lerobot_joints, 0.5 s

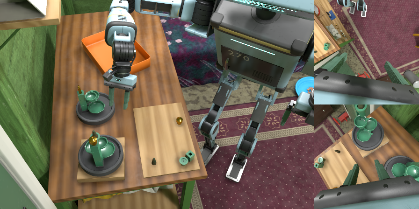R joints 135 68 -108 110 -97 62 28, 555 -351 976, 45 12 -89, 26 -97 0, 46. L joints -8 133 54 108 125 -88 49, 439 263 1124, 0 0 -100, 0 100 0, 110. Torso joints 405. Base. Camera 1113 160 1880, -54 -33 -77, -52 85 0
{"right_j1.pos": 135.1, "right_j2.pos": 68.4, "right_j3.pos": -107.9, "right_j4.pos": 109.6, "right_j5.pos": -96.6, "right_j6.pos": 62.2, "right_j7.pos": 28.3, "right_grip.pos": 42, "left_j1.pos": -8.0, "left_j2.pos": 133.1, "left_j3.pos": 53.7, "left_j4.pos": 108.3, "left_j5.pos": 125.3, "left_j6.pos": -87.7, "left_j7.pos": 48.8, "left_grip.pos": 100, "t1.pos": 404.7, "forward.pos": 0.0, "left.pos": 0.0, "turn_left.pos": 0.0}

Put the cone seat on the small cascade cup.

{"right_j1.pos": 125.4, "right_j2.pos": 58.4, "right_j3.pos": -103.1, "right_j4.pos": 101.8, "right_j5.pos": -75.0, "right_j6.pos": 58.3, "right_j7.pos": -24.4, "right_grip.pos": 42, "left_j1.pos": -8.8, "left_j2.pos": 133.1, "left_j3.pos": 53.3, "left_j4.pos": 108.6, "left_j5.pos": 124.9, "left_j6.pos": -87.1, "left_j7.pos": 48.9, "left_grip.pos": 100, "t1.pos": 408.8, "forward.pos": 0.0, "left.pos": -0.1, "turn_left.pos": 0.0}
